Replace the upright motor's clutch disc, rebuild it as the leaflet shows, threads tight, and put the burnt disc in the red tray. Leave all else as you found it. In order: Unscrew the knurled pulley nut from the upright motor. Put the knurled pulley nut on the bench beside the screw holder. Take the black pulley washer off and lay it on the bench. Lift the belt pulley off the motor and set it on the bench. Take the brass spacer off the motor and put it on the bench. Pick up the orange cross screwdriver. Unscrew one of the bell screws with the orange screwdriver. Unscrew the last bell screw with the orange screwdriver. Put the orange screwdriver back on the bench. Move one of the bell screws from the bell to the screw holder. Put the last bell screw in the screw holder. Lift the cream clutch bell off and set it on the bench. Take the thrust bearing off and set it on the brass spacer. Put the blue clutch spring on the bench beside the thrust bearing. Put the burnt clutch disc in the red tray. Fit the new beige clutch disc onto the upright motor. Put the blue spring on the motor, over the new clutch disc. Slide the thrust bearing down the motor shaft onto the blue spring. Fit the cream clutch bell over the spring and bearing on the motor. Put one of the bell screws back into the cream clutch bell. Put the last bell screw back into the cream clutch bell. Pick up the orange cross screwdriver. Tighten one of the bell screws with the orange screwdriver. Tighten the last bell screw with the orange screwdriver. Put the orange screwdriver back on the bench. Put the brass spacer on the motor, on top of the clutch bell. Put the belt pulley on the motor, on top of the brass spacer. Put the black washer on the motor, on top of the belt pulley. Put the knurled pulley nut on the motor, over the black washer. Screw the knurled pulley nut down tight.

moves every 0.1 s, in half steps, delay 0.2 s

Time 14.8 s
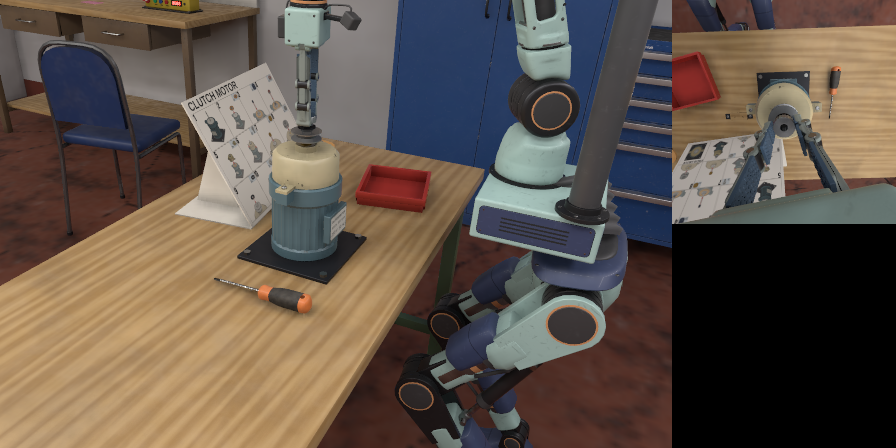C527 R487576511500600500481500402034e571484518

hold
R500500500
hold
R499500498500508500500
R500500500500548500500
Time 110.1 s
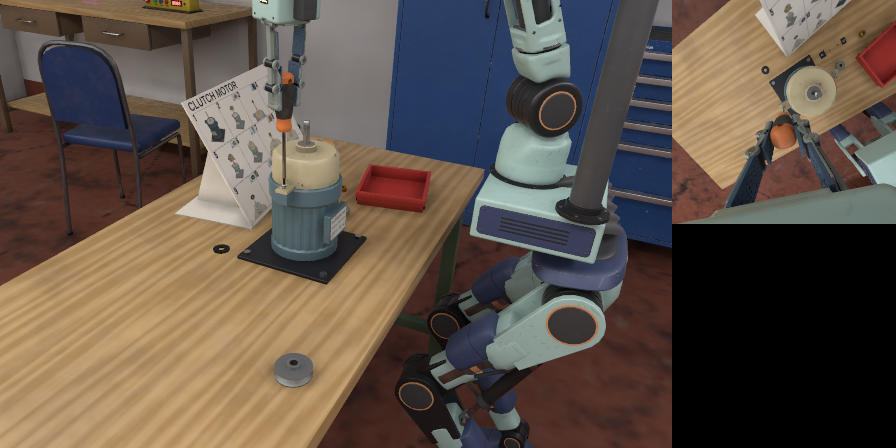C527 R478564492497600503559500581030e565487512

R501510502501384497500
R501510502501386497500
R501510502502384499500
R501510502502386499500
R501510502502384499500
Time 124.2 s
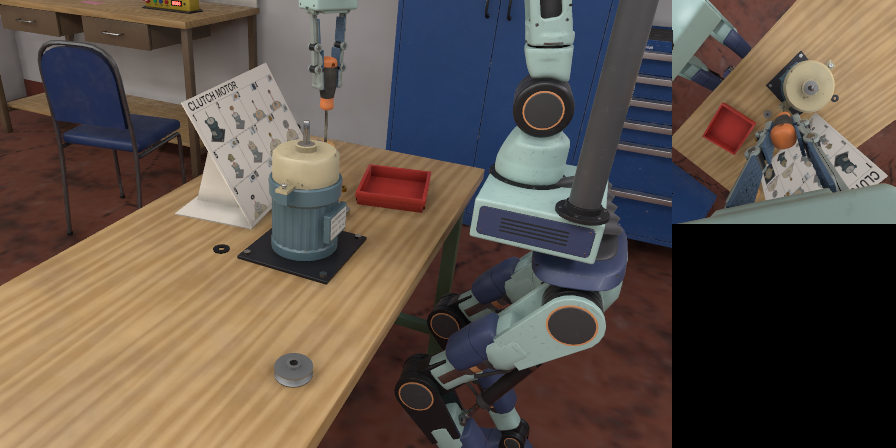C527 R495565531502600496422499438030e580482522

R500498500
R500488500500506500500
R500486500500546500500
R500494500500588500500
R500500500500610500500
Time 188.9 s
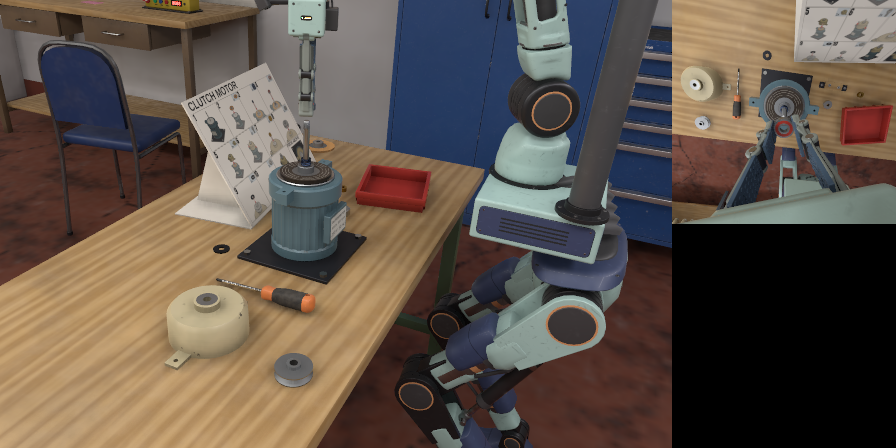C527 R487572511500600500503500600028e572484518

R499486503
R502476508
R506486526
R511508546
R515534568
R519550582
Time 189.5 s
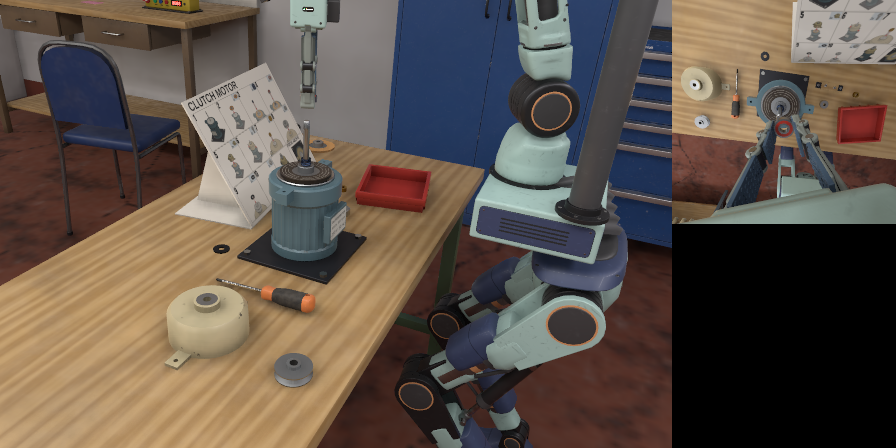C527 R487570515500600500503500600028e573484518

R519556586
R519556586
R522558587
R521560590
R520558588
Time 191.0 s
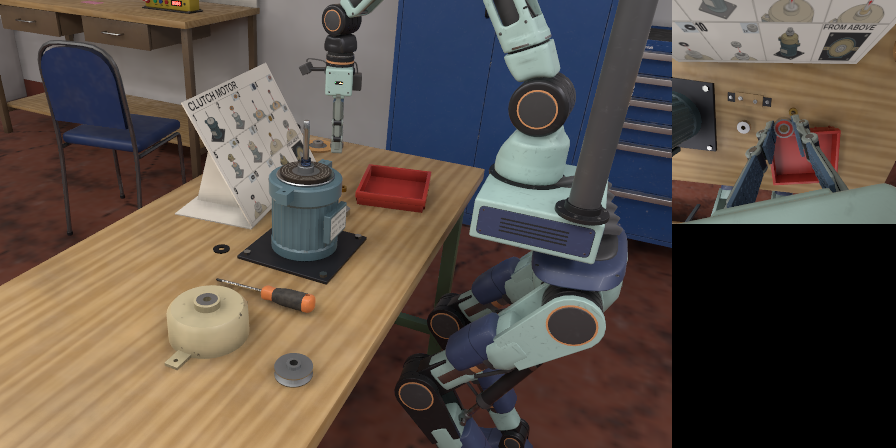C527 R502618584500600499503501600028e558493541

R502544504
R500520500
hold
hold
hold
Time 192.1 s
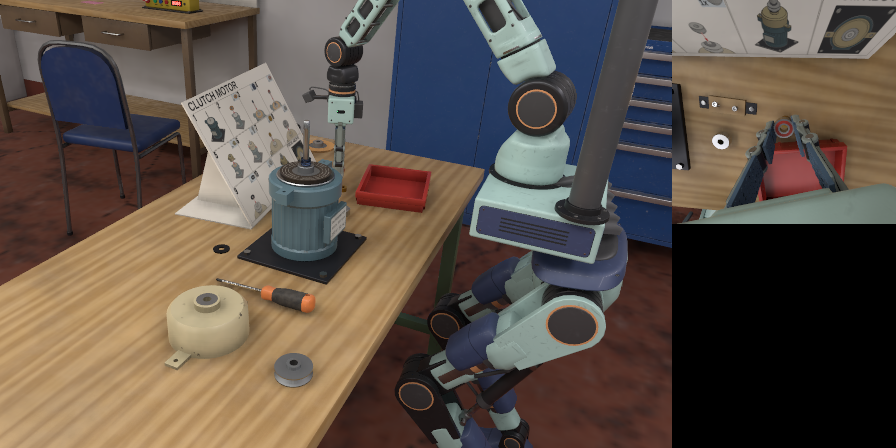C527 R504634587500600500503500600028e549500547

R504536500
R502526499
R500516500
hold
R500504500
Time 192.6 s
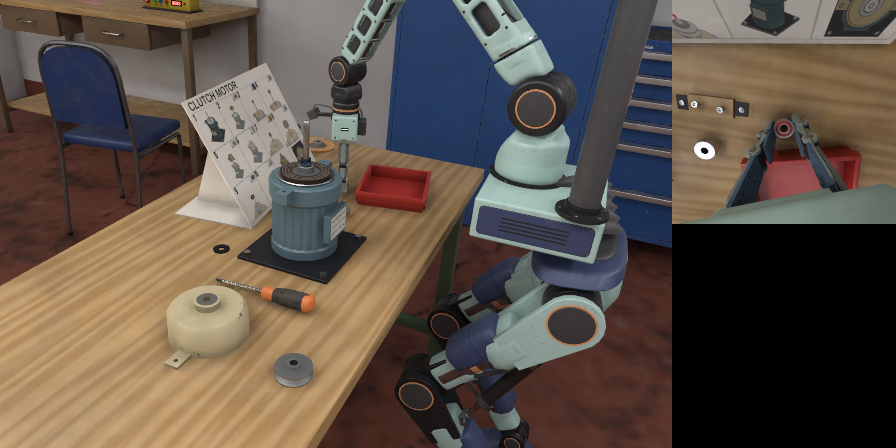C527 R507644587500600500504500600028e545504551

hold
hold
hold
R500502500500500500518
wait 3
R500496500
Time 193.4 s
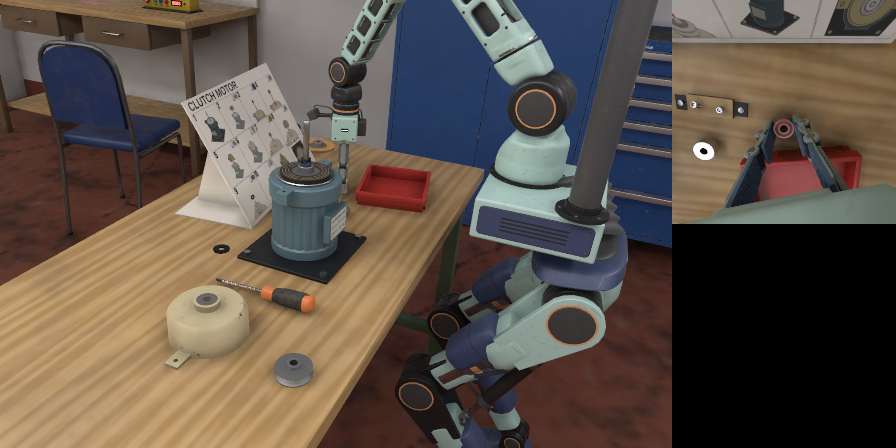C527 R507645587500600500504500600036e545504551

R500482500
R499462498
R497432495
R497408490
R494396478500504500500
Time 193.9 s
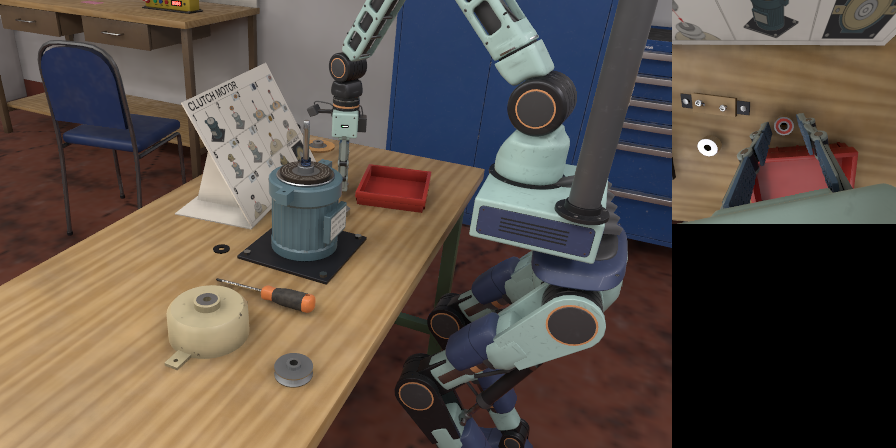C527 R507641587500600500504500600046e547502550

R489398463499506498490
R482406444499508498500
R481416432500510500500
R480426421500512500500
R476432414499514498500
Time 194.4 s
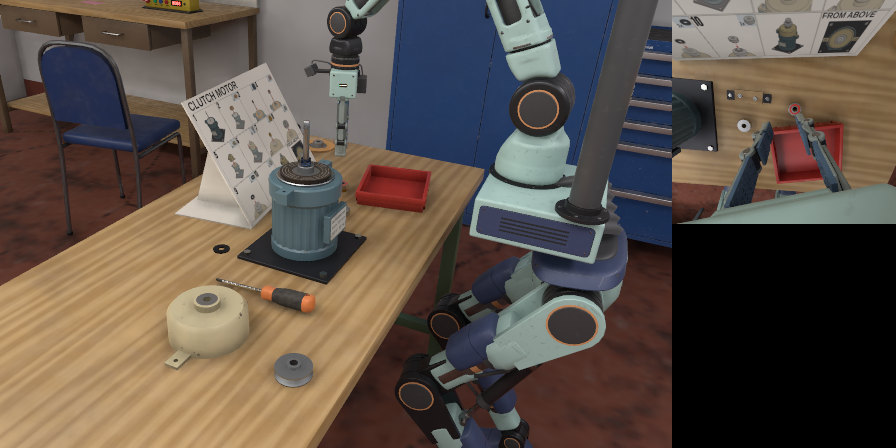C527 R504614579500600500508500600037e560490537

R475436410499514498500
R475436410497512499500
R475438410498512501500
R474438413500514500500
R475436410499514498500
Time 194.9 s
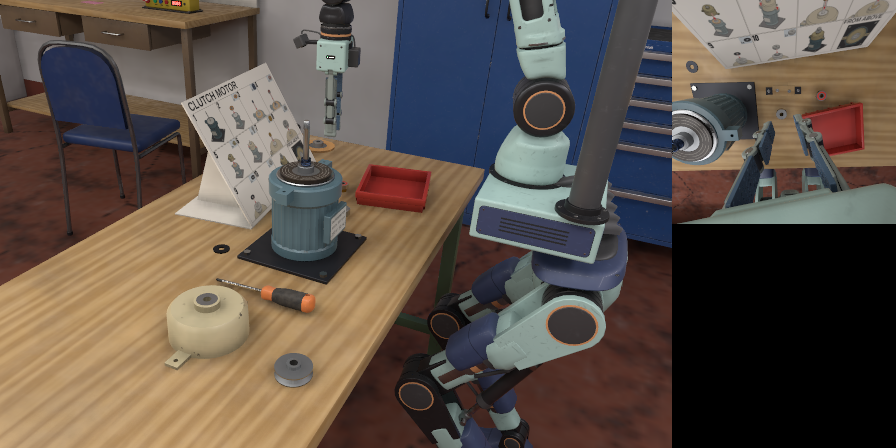C527 R498595555500600500520500598036e571485526

R475436410497514499500
R475440410498512501500
R475438410498512501500
R476444414500512500500
R477456420499512498500
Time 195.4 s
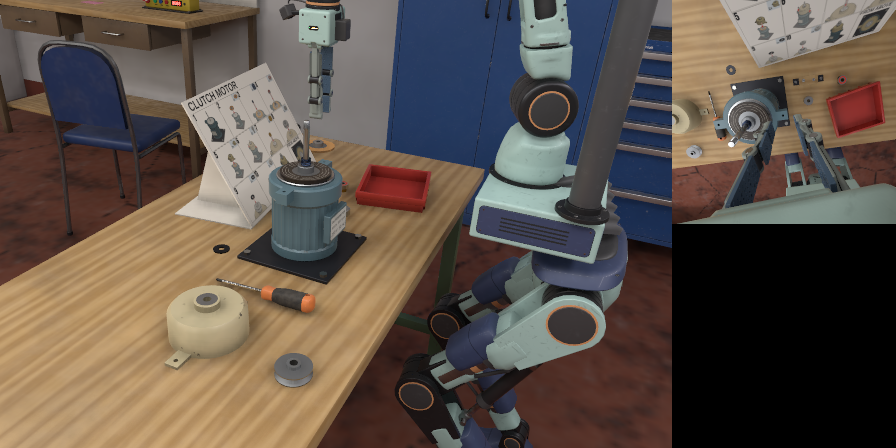C527 R492578531500600501532500595036e575483521

R481494438497510499500
R487534460498506501500
R495572480
R499590494
R501576502
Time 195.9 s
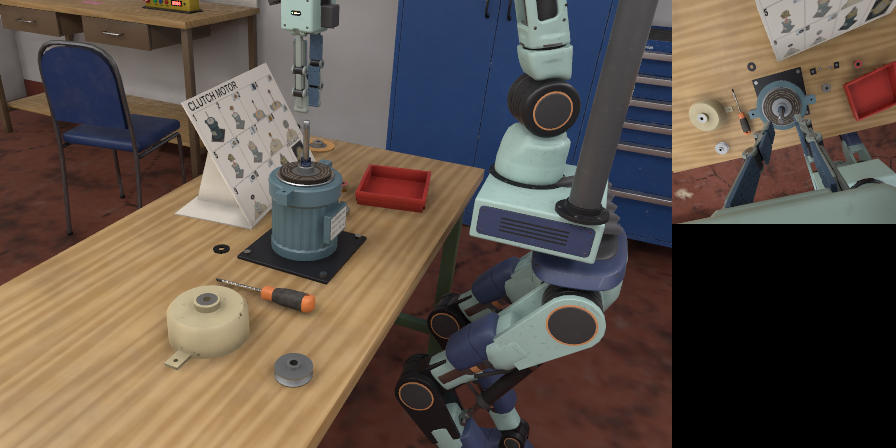C527 R487572512500600500541500591036e572484517

R501550502
R502522499
R500506500
hold
R500500500500502500500
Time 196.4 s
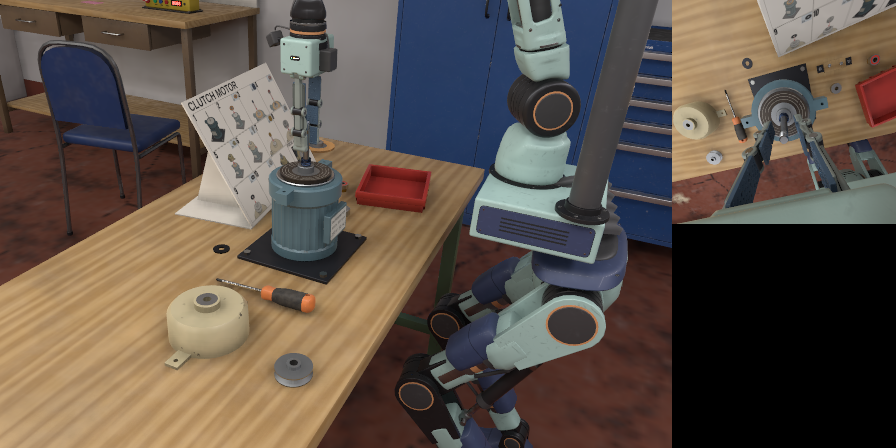C527 R487589511500600500541500591036e567485517

hold
hold
R501512502
R501526502
R500536500
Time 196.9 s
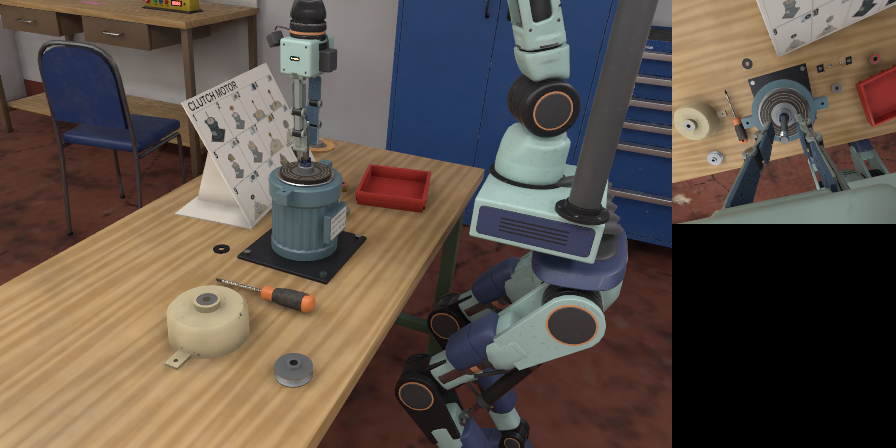C527 R487589511500600500542500591036e567485517

R498536501
R500526500
R500514500
hold
hold
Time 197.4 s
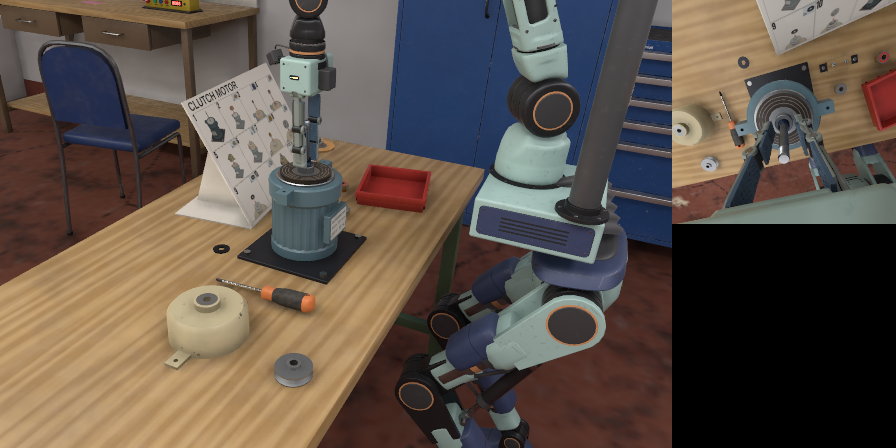C527 R487597511500600500542500591036e564487517

R500500500500498500464
hold
R500500500500500500500
hold
hold
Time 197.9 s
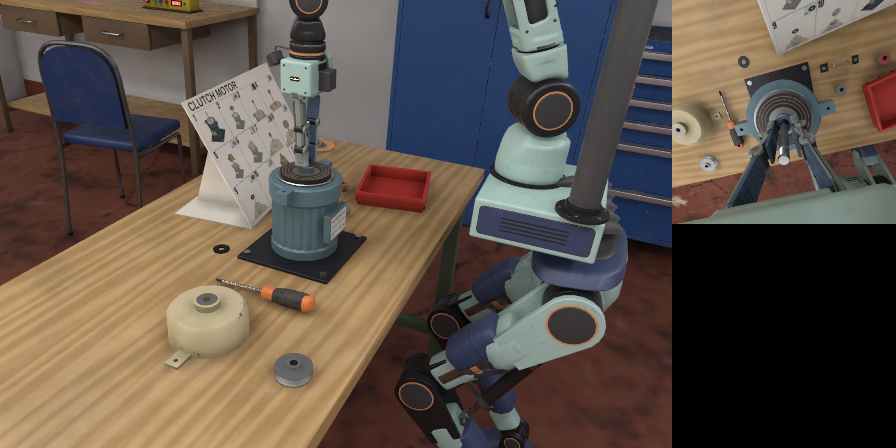C527 R487598511500600500541500591019e564487517

hold
hold
hold
R500484500
R500464500
R500434500
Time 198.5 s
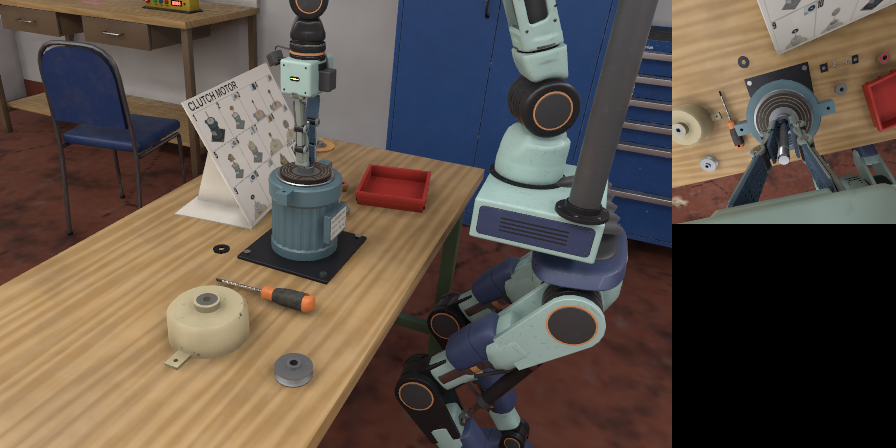C527 R487597511500600500541500591019e564487517

R500412500
R498402501
R500412504
R501444521
R502484541
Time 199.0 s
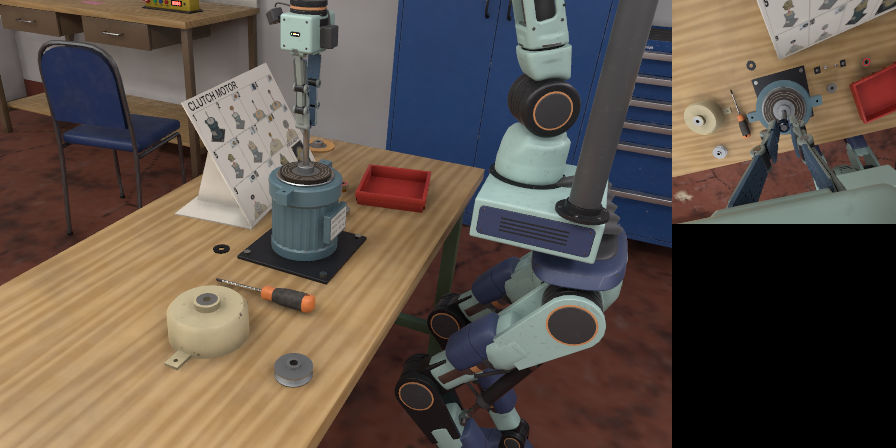C527 R486576511500600500541500591019e571484517

R503522565
R505546580
R508558590
R507560592
R507558592
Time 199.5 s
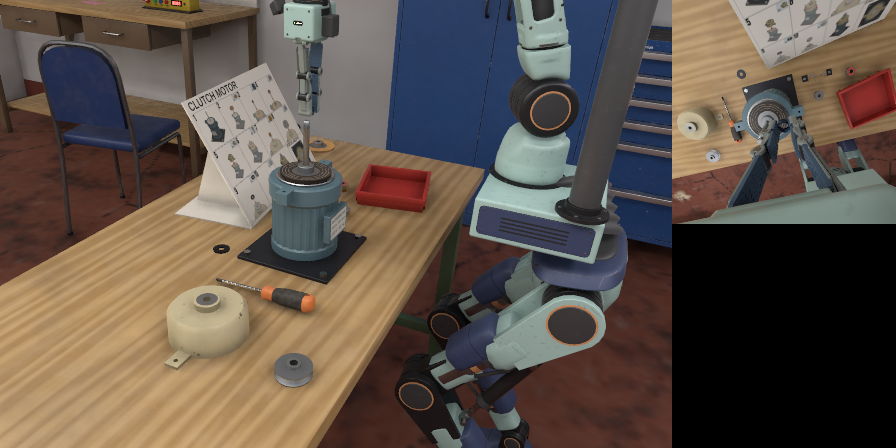C527 R487578527500600500541500591019e572484520

R507558592
R508558590
R506558590
R507558592
R506556590
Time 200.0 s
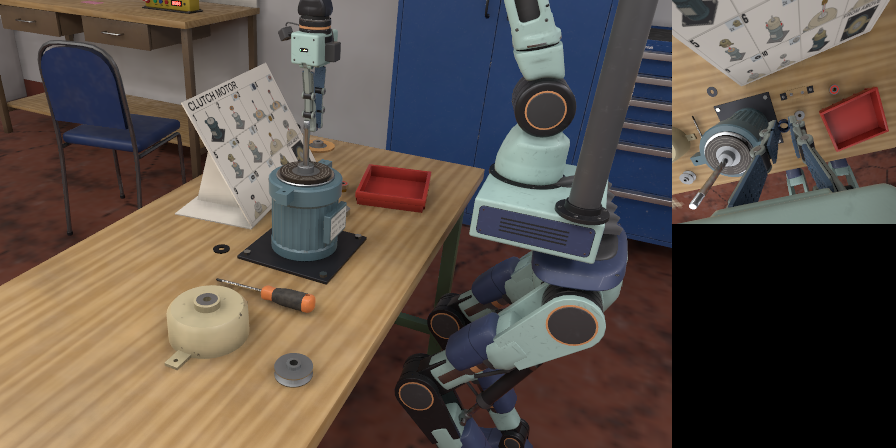C527 R489594552501600500541500591019e565487526

R506556590e460526532
R507558592
R507560592
R506560590
R505566584
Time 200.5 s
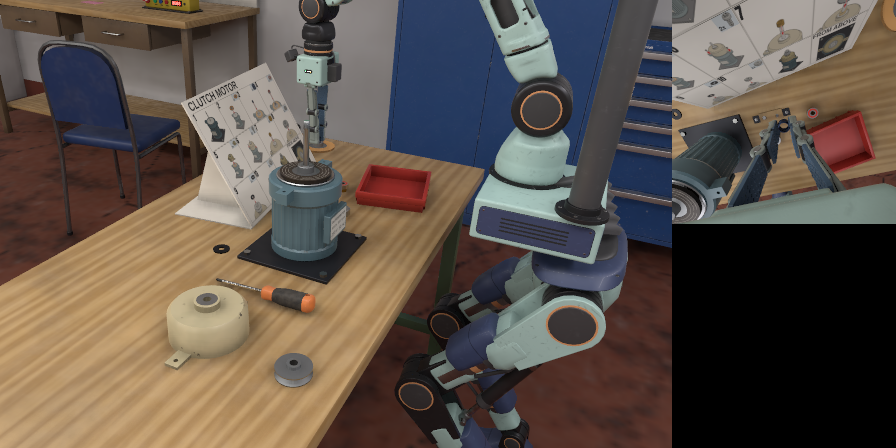C527 R490610577501600500541500591019e554493536

R506574573
R504588549
R501596524
R501586506
R500566500
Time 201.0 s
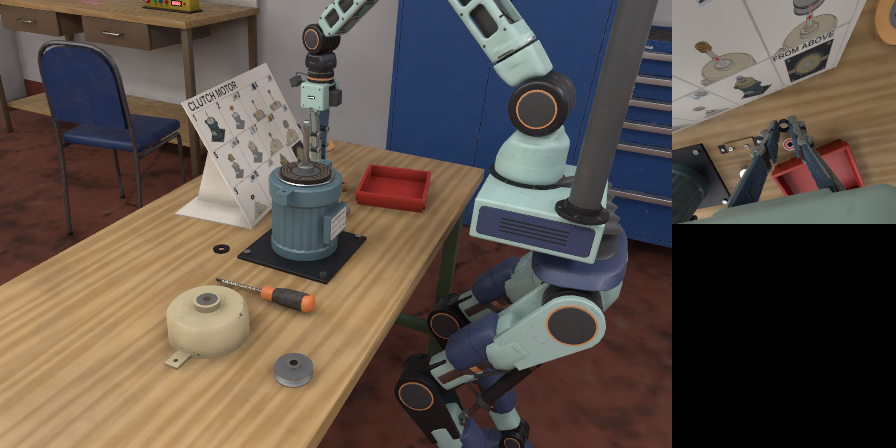C527 R491631596501600499541500591019e544505550

R501542497
R499524498
R500510500
hold
hold
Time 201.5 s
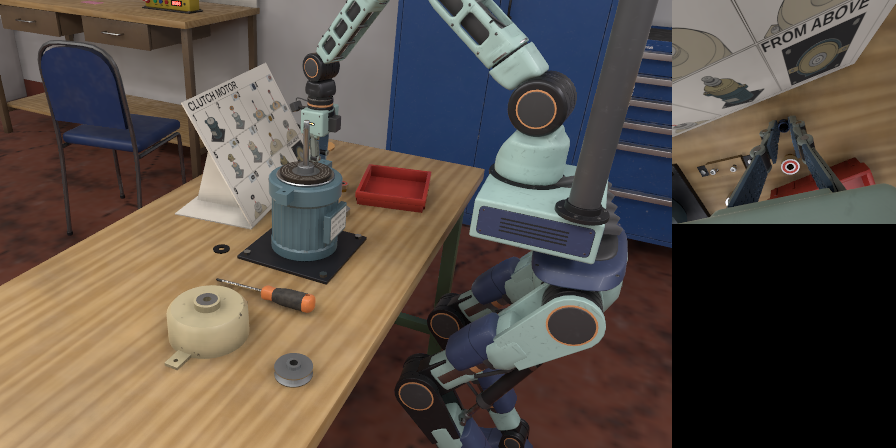C527 R491645596500600500541500591019e538513554

R500504500500500500516
hold
hold
hold
hold
hold
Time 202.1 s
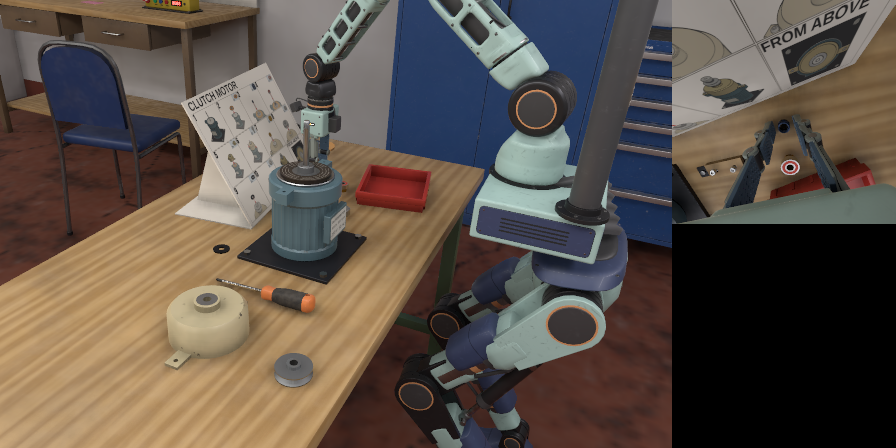C527 R491645596500600500541500591034e538513555

R500492500
R500478500
R499450498
R499420494
R498402481
R497400466
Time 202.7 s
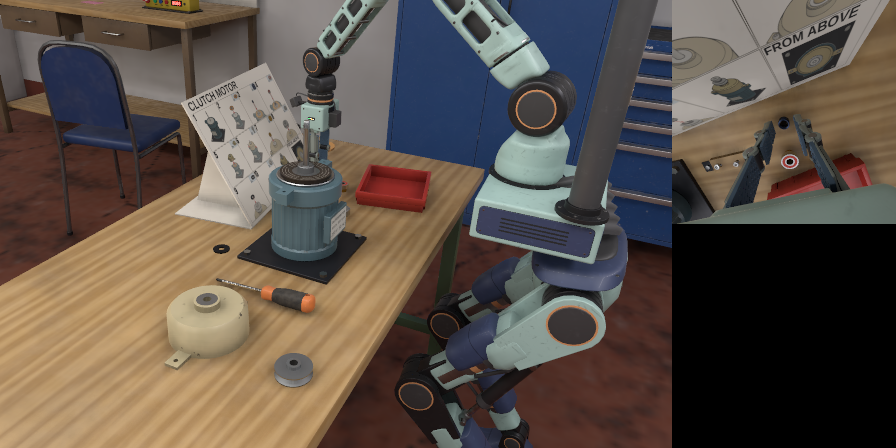C527 R491640596500600500541500591035e540510553

R496404451500500500513
R497414437
R494424423
R494434414
R494438410
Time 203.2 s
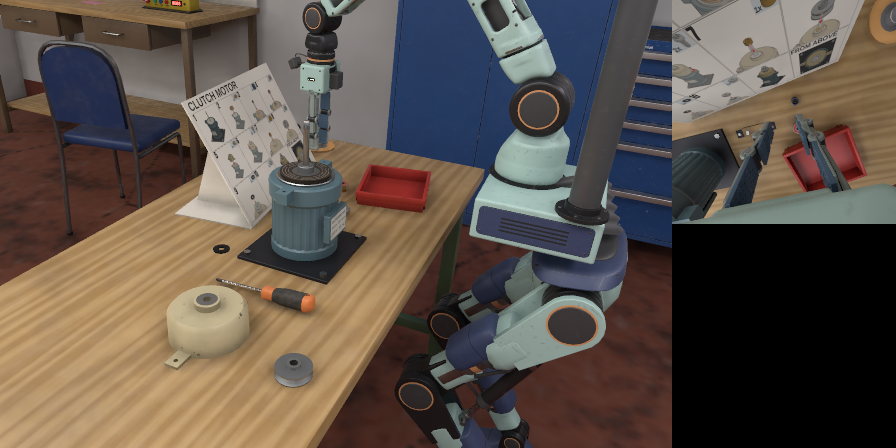C527 R491614585499600501541500591046e551497541

R496440409
R493440408
R493442406
R493440406
R493440408
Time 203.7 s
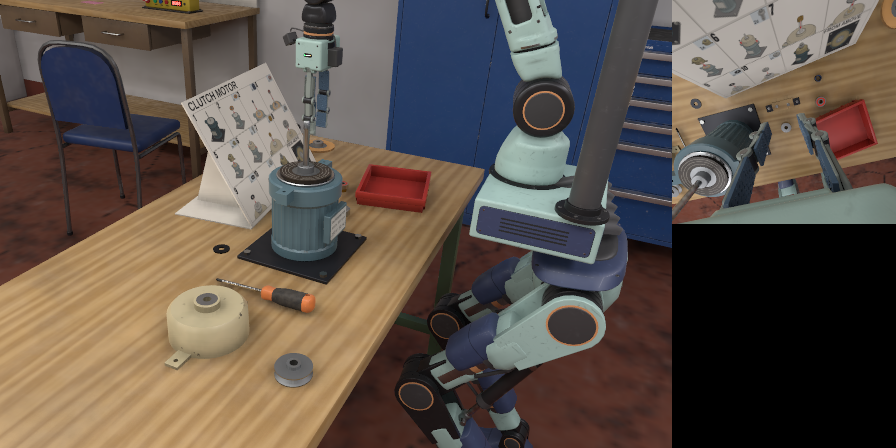C527 R489596561499600501541500591048e562488529

R493440408
R494442410
R493442408
R494442410
R493450412
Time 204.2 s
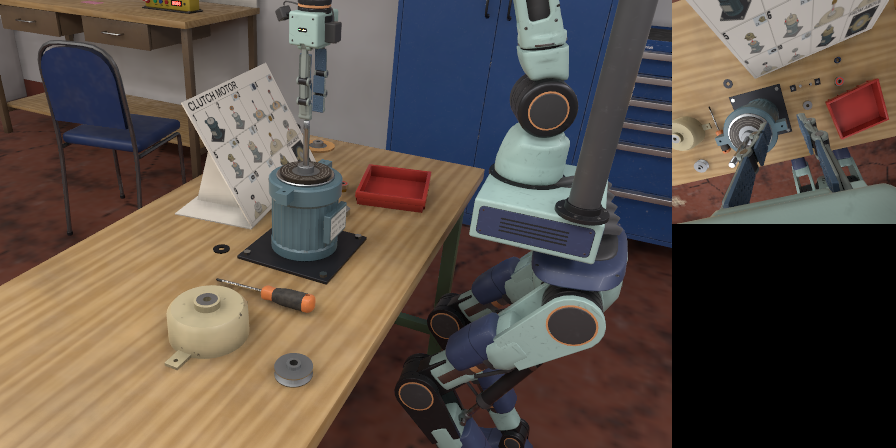C527 R488580535500600501541500591048e571484522

R495466420
R495500438
R498542463
R498578483
R499596494
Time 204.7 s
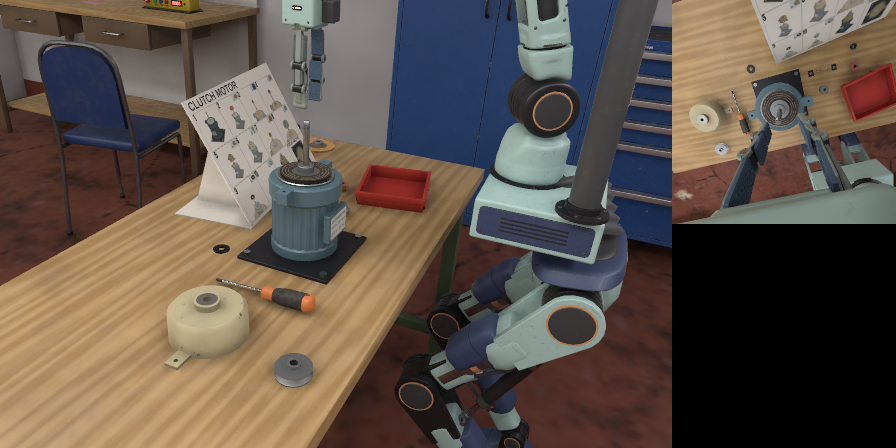C527 R487570513500600501541499591048e573484518

R500586500
R501560502
R501534502
hold
hold
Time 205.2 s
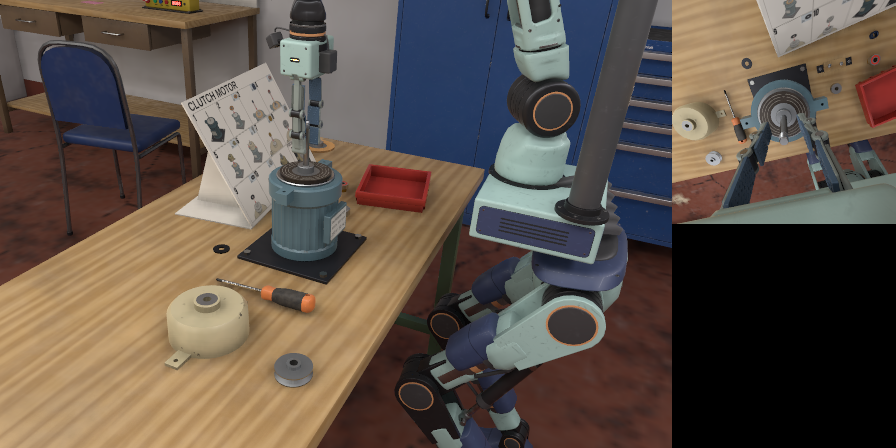C527 R487591511500600500541500591048e567486517

hold
hold
R499512498
R499524498
R500532500
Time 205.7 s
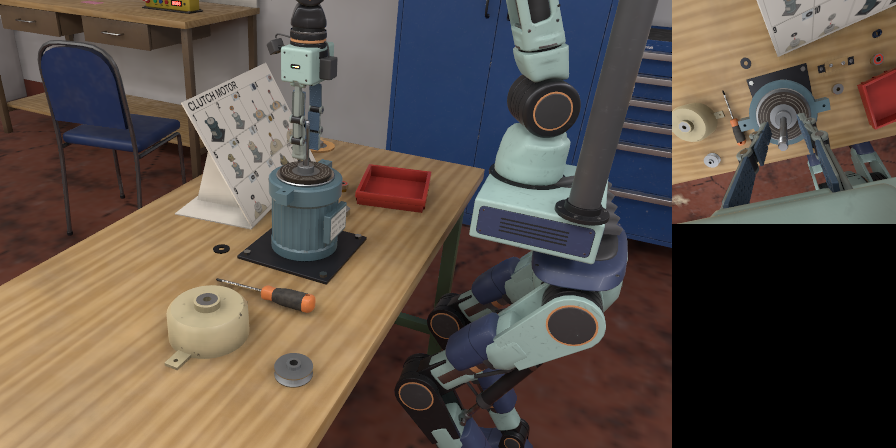C527 R487592511500600500541500591048e566486517

R500534500
R500526500
R499514498
hold
hold
